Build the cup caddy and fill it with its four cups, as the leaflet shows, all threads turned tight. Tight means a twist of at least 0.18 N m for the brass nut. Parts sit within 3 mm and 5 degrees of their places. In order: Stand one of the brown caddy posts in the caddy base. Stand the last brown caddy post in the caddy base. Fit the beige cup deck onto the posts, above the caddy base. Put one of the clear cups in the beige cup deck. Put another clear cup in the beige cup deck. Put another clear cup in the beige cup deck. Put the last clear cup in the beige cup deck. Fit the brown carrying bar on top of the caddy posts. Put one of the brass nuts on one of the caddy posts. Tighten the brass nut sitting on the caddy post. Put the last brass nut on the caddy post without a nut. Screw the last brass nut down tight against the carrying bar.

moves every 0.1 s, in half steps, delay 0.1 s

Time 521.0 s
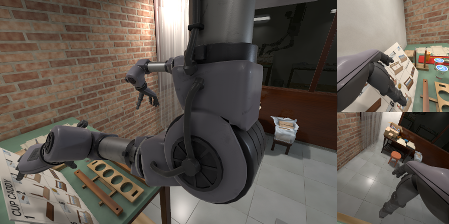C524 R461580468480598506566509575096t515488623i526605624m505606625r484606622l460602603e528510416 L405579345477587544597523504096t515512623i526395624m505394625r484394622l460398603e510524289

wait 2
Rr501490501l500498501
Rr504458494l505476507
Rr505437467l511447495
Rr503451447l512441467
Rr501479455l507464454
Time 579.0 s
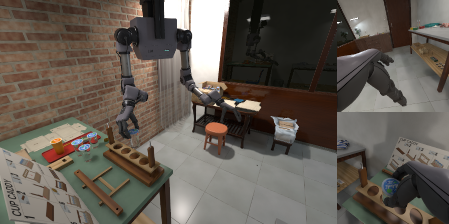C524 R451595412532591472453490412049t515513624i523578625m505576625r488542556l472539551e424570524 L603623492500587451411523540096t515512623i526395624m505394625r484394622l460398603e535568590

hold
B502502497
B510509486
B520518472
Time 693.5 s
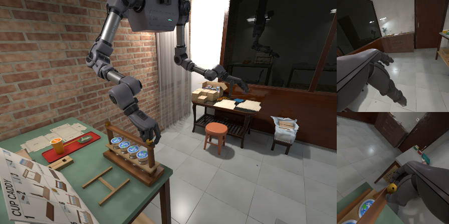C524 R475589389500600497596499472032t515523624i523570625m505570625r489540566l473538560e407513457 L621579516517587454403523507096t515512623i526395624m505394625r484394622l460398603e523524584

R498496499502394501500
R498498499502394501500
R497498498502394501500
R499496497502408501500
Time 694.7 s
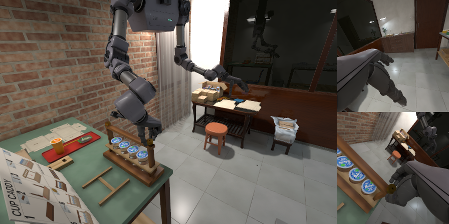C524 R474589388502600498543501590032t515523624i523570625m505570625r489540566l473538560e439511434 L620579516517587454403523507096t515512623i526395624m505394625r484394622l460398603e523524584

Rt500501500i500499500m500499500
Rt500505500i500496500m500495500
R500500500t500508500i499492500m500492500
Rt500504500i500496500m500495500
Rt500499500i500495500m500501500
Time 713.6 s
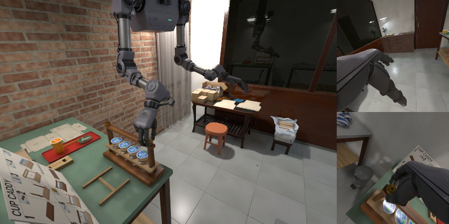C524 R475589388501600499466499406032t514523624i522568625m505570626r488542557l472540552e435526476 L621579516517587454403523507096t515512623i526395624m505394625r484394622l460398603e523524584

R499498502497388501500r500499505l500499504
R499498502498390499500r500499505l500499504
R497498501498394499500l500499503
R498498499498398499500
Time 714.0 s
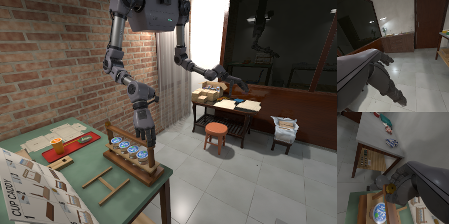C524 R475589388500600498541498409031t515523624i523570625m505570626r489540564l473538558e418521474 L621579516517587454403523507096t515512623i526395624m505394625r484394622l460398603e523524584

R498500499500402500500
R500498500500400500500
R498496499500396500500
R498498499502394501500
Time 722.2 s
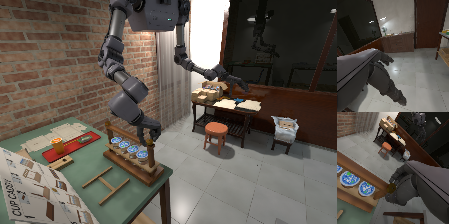C524 R474590388502600497557501582032t515523624i523571626m505570625r489540566l473538559e434512436 L621579516518587454403523507096t515512623i526395624m505394625r484394622l460398603e523524584

R500498500501478503500
hold
hold
Rt500501500i500498500
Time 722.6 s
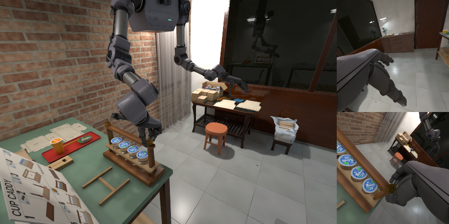C524 R474589388502600498537502593032t515523624i523571626m505570625r489540566l473538559e442511434 L621579516517587454403523507096t515512623i526395624m505394625r484394622l460398603e523524584

Rt500504500i500495500m500496500
Rt500508500i499494500m500493500
Rt500504500i499494500m500496500
Rt500499500i499494500m500502500
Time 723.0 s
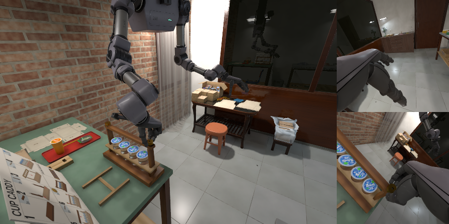C524 R474589388501600498538501593025t515527624i522566626m505567625r489540566l473538559e442511434 L621579516517587454403523507096t515512623i526395624m505394625r484394622l460398603e523524584

R500500500t501506498i500497499m500497499
Rt501515496i500494498m500493498r500500497l500500498
Ri500496498m500494498
Rt501513497i500495498r500500497l500500497
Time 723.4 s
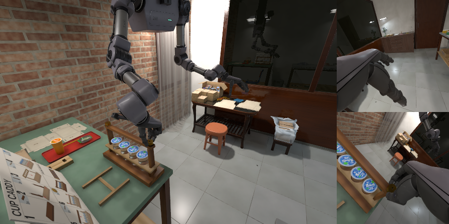C524 R474589388501600498538501593022t515528624i522564626m505566625r489540564l473538558e442511434 L621579516517587454403523507096t515512623i526395624m505394625r484394622l460398603e523524584

R500500500501520498500t501513497i500494498m500494498r500500497
R500500500501546498500l500500498
R499500502501576498500t502514496i499493498m500493497r500500497l500500498
R501500503501594498500t502516496i499492498m500492497r500501497l500500498
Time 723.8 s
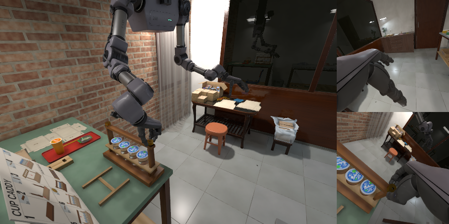C524 R474590388501600498556501583022t514529624i522564625m505567625r489540561l473538555e438511435 L621579516517587454403523507096t515512623i526395624m505394625r484394622l460398603e523524584

R501500503502604497500t503518495i499491498m500491497l500501498
R501500503502608497500t503519494i499491497m500490496r500501498l500501498
R502500501501608496500r500501498l500501498
R502500501501606496500l500501498
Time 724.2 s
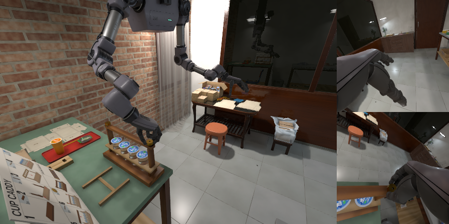C524 R475590388500600498599500516021t515529624i522564625m505567625r488542557l473539552e413511447 L621579516517587454403523507096t515512623i526395624m505394625r484394622l460398603e523524584

R503500502501606496500
R503500502501604496500t502518494r500501499l500501499
R504500501499604497500
R503500499499602497500
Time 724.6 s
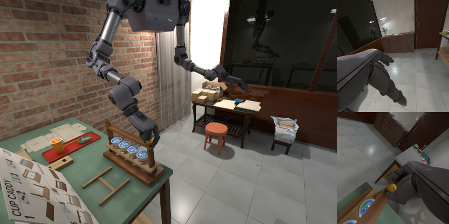C524 R475590388501600499588499453021t515529624i522564625m505567625r488542556l472540551e408514458 L621579516517587454403523507096t515512623i526395624m505394625r484394622l460398603e523524584

R503500499499602497500
R503500499499604497500
R504500498498608499500
R503500499498608499500
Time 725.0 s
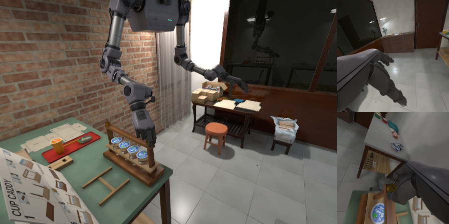C524 R475590388502600499526499403021t515529624i522564625m505567625r488543556l472540551e421522476 L621579516517587454403523507096t515512623i526395624m505394625r484394622l460398603e523524584

R501500498500606500500
R499500497500606500500
R499500497500608500500
R499500497500608500500
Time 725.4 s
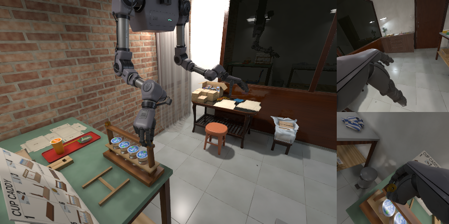C524 R475590387502600498461499408021t515529624i522564625m505567625r488543556l472540551e434525477 L621579516517587454403523507096t515512623i526395624m505394625r484394622l460398603e523524584

R498500499502596501500
R498500499502582501500
R499500502502554501500
hold
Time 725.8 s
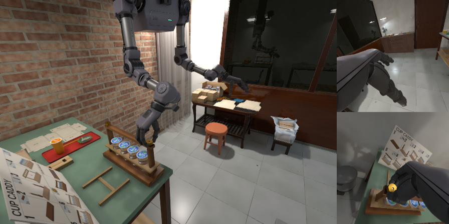C524 R475590387502600498414500449021t515529624i522564625m505567625r488543556l472540551e450525469 L621579516517587454403523507096t515512623i526395624m505394625r484394622l460398603e523524584

R499500502500506500500
hold
Rt503517495m500491497
R498500499500496500500t501508498i500496499m500496499
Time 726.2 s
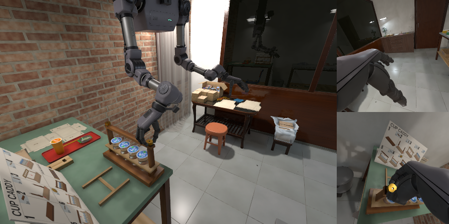C524 R475590387502600498411501454021t515529624i522564625m505567625r488543556l472540551e452525467 L621579516517587454403523507096t515512623i526395624m505394625r484394622l460398603e523524584

R498500499500490500500t499500500i500501500m500500501
R500500500499472502500t499500500m500501500
R501500503499450502500t499500500i500501500
R501500503499428502500t500500499i500501500m500501499
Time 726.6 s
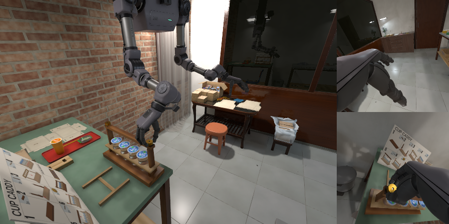C524 R475590387501600498418500442025t515527624i522566625m505568625r488543556l472540551e450525468 L621579516517587454403523507096t515512623i526395624m505394625r484394622l460398603e523524584

R499500502499408502500t500499500i500502500m500502500
R499500502499396502500t500498500i500502500m500503500
R501500503499390502500t500498500i500502500m500502500
R502498501497390501500i500501500m500499500
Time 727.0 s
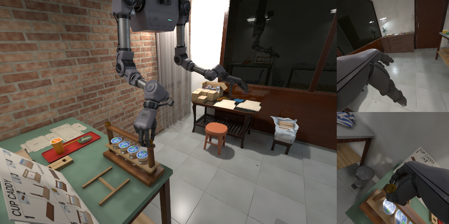C524 R475590388500600499480499402030t515525624i522568625m505570625r488543556l472540551e432525477 L620579516517587454403523507096t515512623i526395624m505394625r484394622l460398603e523524584

R502498501498390499500m500499500
R499498502498392499500i500501500r500499503l500499502
R497498501498394499500r500499505l501498505
R497498501498398499500t500499500i500501500m500501500r500499505l501498506
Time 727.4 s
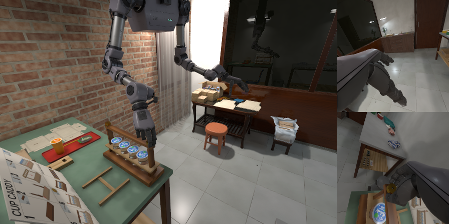C524 R475590388500600499545499411030t515524624i522569625m505569625r488542557l472539552e419522475 L621579516517587454403523507096t515512623i526395624m505394625r484394622l460398603e523524584

R500498500498398499500r500499505l500499505
R500498500500396500500r500499505l500500504
R500496500499396502500r500499504l500500502
R498496499500394500500
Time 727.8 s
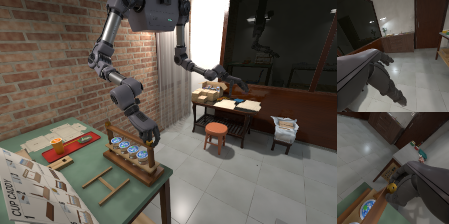C524 R475590388500600498593499463031t515524624i523570625m505570625r489541564l473538559e408515461 L621579516517587454403523507096t515512623i526395624m505394625r484394622l460398603e523524584

R498498499500392500500
R501496498500398500500
R503496499500412500500
R503496499503434499500
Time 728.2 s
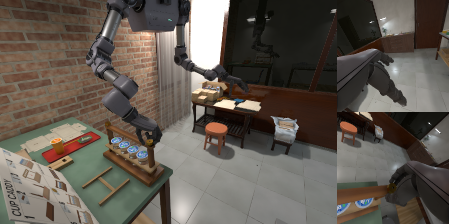C524 R474590388501600497592500540032t515523624i523570625m505570625r489540566l473538559e418512443 L621579516517587454403523507096t515512623i526395624m505394625r484394622l460398603e523524584

R500498500503464499500
hold
hold
hold
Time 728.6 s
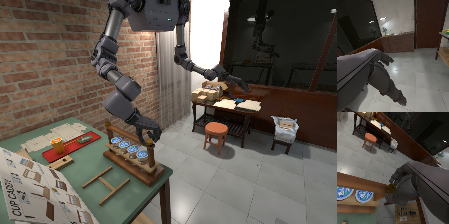C524 R474590388502600498584499554032t515523624i523570625m505570625r489540566l473538559e422512440 L621579516517587454403523507096t515512623i526395624m505394625r484394622l460398603e523524584

Rt500502500i500498500m500498500
Rt500505500i499494500m500494500
Rt500508500i499491500m500491500
Rt500510500i500495500m500490500
Rt500502499i500499499m500499499
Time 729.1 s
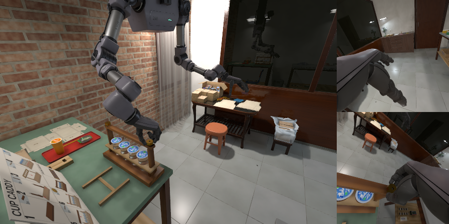C524 R475590388502600498584499554023t515526625i522564626m505566626r489540566l473538559e423512440 L621579516517587454403523507096t515512623i526395624m505394625r484394622l460398603e523524584

Rt501514496i500494498m500495497r500500499l500500499
Rt503525491i499488496m500489494r500500497l500500497
Rt503530488i499485495m500485493
R501500498500510500500t503529489r500500497l500500498
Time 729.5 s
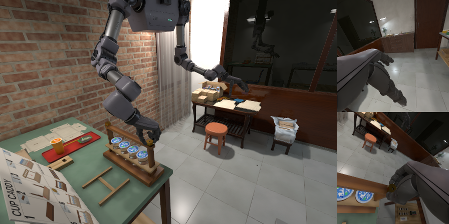C524 R474590388502600498584499554021t515529624i522563625m505566625r489540564l473538557e422512440 L621579516517587454403523507096t515512623i526395624m505394625r484394622l460398603e523524584

R501500498500534500500t503529489i499485495m500484494r500500497l500500498
R500500500500560500500l500500498
R499500502501582498500r500500497l500500498
R501500503501596498500
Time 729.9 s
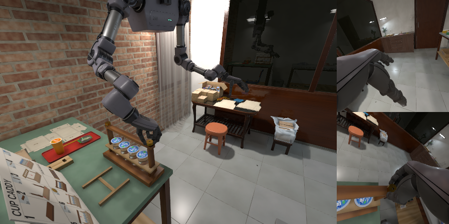C524 R475590388501600498596500527021t514529624i522563625m505566625r489540560l473538554e417511443 L621579516517587454403523507096t515512623i526395624m505394625r484394622l460398603e523524584

R502502501501604498500m500484493r500501497l500501498
R504502501499604497500
R503502502499602497500
R502502501499604497500t505529488r500501499l500501499
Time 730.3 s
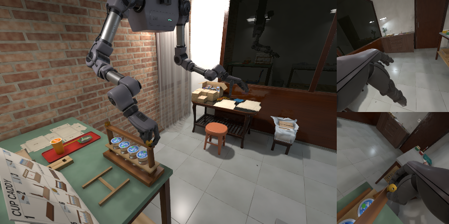C524 R475590388501600499590499456020t514529624i522563625m505566625r488541557l473539552e408513457 L621579516517587454403523507096t515512623i526395624m505394625r484394622l460398603e523524584

R503500499499604497500
R503502499501606498500
R503502499500604500500
R501500498500606500500
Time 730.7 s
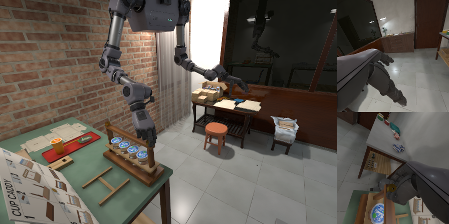C524 R475590388502600499539499408020t515529624i522563625m505566625r488542556l472540552e416521473 L621579516517587454403523507096t515512623i526395624m505394625r484394622l460398603e523524584

R501500498500608500500
R499500497500602500500
R499500497500594500500
R498500499502584501500
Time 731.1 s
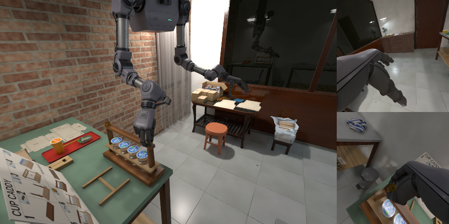C524 R476590387503600498460499408020t515529624i522563625m505565625r488542556l472540552e436526476 L621579516517587454403523507096t515512623i526395624m505394625r484394622l460398603e523524584

R498500499502576501500
R498500499502564501500
R497500501502554501500
R499500502502546501500
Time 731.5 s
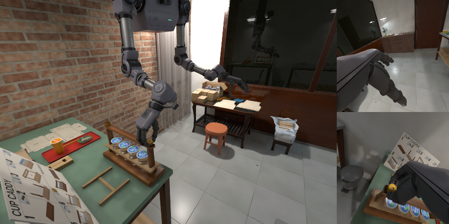C524 R475590387502600498425500434020t515529624i522563625m505565625r488542556l472540552e446526472 L621579516517587454403523507096t515512623i526395624m505394625r484394622l460398603e523524584

R499500502500536500500
R497500501500526500500
R497500501502514501500
hold
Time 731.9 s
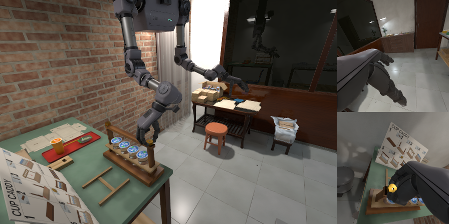C524 R475590387501600497412500453021t513528624i522562625m505566625r488542556l472540552e452525467 L621579516517587454403523507096t515512623i526395624m505394625r484394622l460398603e523524584

hold
R497500501501528498500
R497500501501554498500
R497500501501564498500t507530488r500501499l500501499
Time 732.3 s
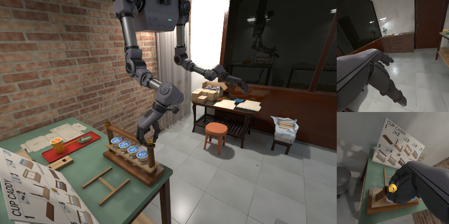C524 R475590387501600498406501465021t513528624i522562625m505566625r488542556l472540552e454524465 L621579516517587454403523507096t515512623i526395624m505394625r484394622l460398603e523524584

R497500501501556498500
R497500501501550498500
R497500501503542499500
R499500502503534499500t510530488
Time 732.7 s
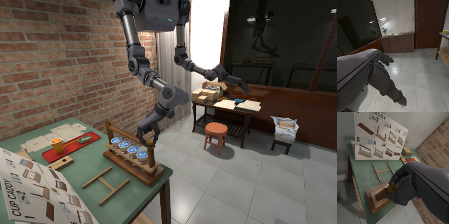C524 R475590387502600497400502502021t511528624i522562625m505565625r488543555l472540551e460521457 L621579516517587454403523507096t515512623i526395624m505394625r484394622l460398603e523524584

R499500502500526500500
R498500503500516500500
Rt511531488i499488496
hold
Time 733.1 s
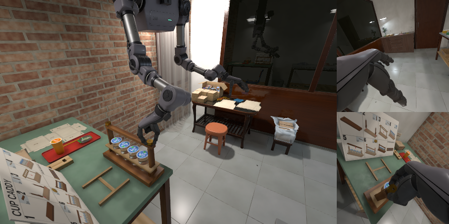C524 R475590387501600498402502518021t511528624i522561625m505565625r488543555l472540551e462519452 L621579516517587454403523507096t515512623i526395624m505394625r484394622l460398603e523524584

hold
Rt506516496i499494498m500492497
R497498501t499500500i500499500m500499500
R497496501i500501500m500501500
R499494502t500500499
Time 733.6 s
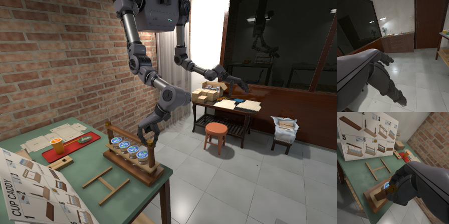C524 R475590387501600498402501518024t511525624i522562625m505565625r488543555l472540551e462519452 L621579516517587454403523507096t515512623i526395624m505394625r484394622l460398603e523524584

R500482500i500501500m500502500
R500468500496498499500t501501500i500501500
R500446500488490500500t501497500i500505500m500505500r500500501
R502428504481482500500t502493501i501510500m500508500r500498505l500499504
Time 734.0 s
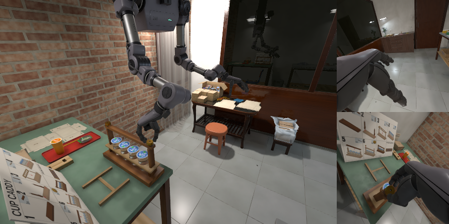C524 R475586387501600497402502518025t511525623i522564625m505567625r488543555l472540551e460520453 L621579516517587454403523507096t515512623i526395624m505394625r484394622l460398603e523524584

R501418506474478500500t503491500i501512500m500510500r500499505
R499418504472478499500t503491500i501512500m500511500r500499505l500499504
R499424504473478497500t502490500i501511500m500511500r500499505l500499504
R499430502475480498500m500506500r500499505l500499504
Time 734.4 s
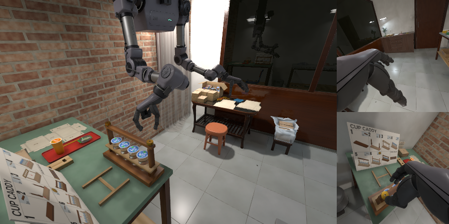C524 R475568387504598479400504502050t514515624i523579625m505580625r488541561l473539555e452524465 L621579516517587454403523507096t515512623i526395624m505394625r484394622l460398603e523524584

R499442504478482497500r500499504l500499503
R501452503482486498500l500499502
R499468502488490497500
R501480498492494497500
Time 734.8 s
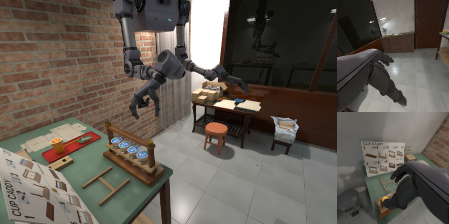C524 R475558388508594467401505490060t515509624i524584625m505584625r489540566l473538559e450526471 L621579516517587454403523507096t515512623i526395624m505394625r484394622l460398603e523524584

hold
R500498500
R500500500
hold
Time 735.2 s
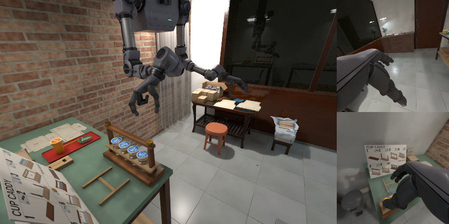C524 R475555387510593464401506487060t515509624i524584625m505584625r489540566l473538559e449526472 L621579516517587454403523507096t515512623i526395624m505394625r484394622l460398603e523524584

hold
hold
hold
hold
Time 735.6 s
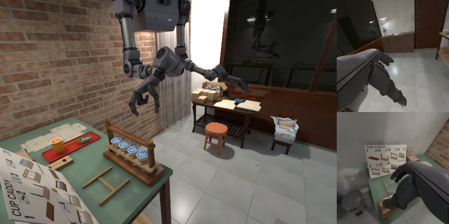C524 R475555387510593464401506487060t515509624i524584625m505584625r489540566l473538559e449526472 L621579516517587454403523507096t515512623i526395624m505394625r484394622l460398603e523524584

hold
hold
hold
hold
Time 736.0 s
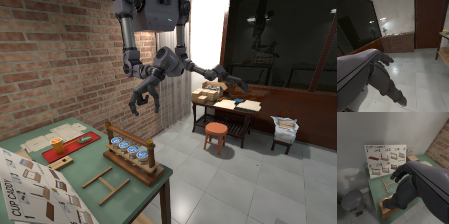C524 R475555387510593464401506487060t515509624i524584625m505584625r489540566l473538559e449526472 L621579516517587454403523507096t515512623i526395624m505394625r484394622l460398603e523524584

done
